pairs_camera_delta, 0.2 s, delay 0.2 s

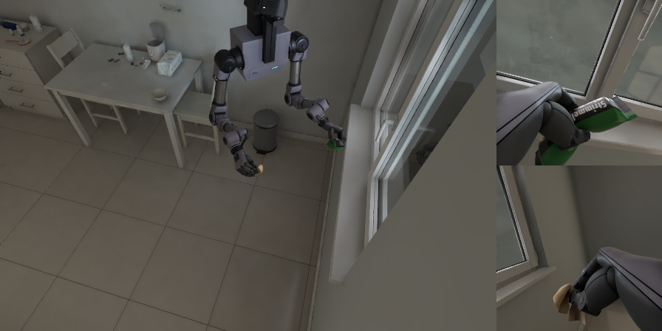R 41 32 1537, 74 64 20, -21 51 -84, 0, tips 16 32 124, 20 44 123, 5 40 121, -11 47 122, -28 48 109. L 482 -110 1657, 8 99 -8, -99 9 12, 14, tips 16 -29 125, 21 -57 126, 5 -58 125, -11 -53 122, -29 -53 109. Base. Camera 1565, -1 -62 -78

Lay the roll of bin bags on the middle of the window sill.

R: position x=+0 y=+0 z=+0 thumb thumb_x=+4 thumb_y=+36 thumb_z=-17 index index_x=-1 index_y=-17 index_z=-9 middle middle_x=+0 middle_y=-4 middle_z=-2 ring ring_x=-1 ring_y=+1 ring_z=+0 | L: position x=+21 y=+31 z=-16 rotation rx=+14.2 ry=+2.3 rz=+2.0 grip=-14 thumb thumb_x=+0 thumb_y=-5 thumb_z=-1 index index_x=+0 index_y=+4 index_z=-1 ring ring_x=+0 ring_y=+2 ring_z=-1 little little_x=+1 little_y=+1 little_z=-1 | base forward=+0 left=+0 turn_left=+0.0
